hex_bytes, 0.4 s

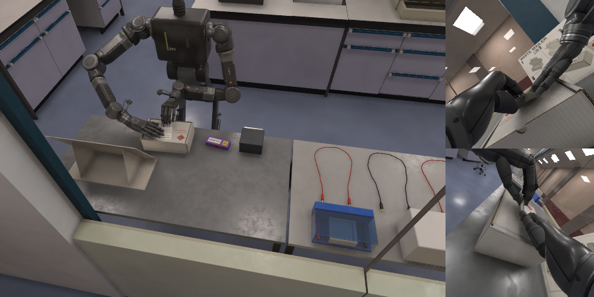R -419 1196 1122, 30 95 -10, 90 -31 -30, 30, tips 57 104 74, 27 144 95, 4 154 101, -18 145 97, -40 123 85. L -324 1121 1149, -13 64 -76, 15 77 63, 0, tips 15 -42 124, 21 -54 125, 4 -52 124, -12 -51 121, -28 -52 109. Base. Camera 1236, -1 76 65, 100 2 0

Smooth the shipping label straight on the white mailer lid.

8047A9895800800800CD380080080080480A7F38008008008008008008008008008028027F9800800800FFF800800800800800800800800800800800800800800800800800800
